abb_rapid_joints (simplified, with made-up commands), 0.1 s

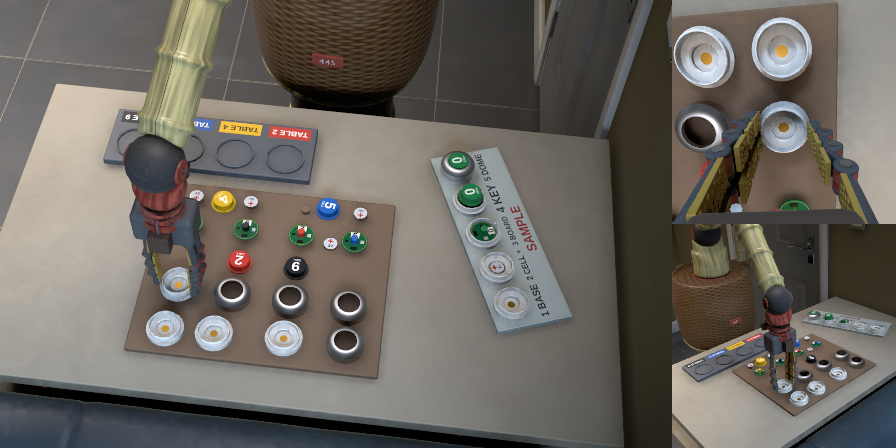R joints 11 49 20 62 0 48 -13, 751 -138 44, -1 0 -100, 3 -100 0, 48. Torso joints 252. Base. Camera 1612 243 1426, -59 -9 -80, -18 98 2
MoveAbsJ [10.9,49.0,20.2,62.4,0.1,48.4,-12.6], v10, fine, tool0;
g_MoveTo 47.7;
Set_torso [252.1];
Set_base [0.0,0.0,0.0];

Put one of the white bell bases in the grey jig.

MoveAbsJ [11.0,46.3,20.2,64.2,0.1,49.4,-12.8], v150, fine, tool0;
g_MoveTo 40.6;
Set_base [0.2,0.0,0.0];
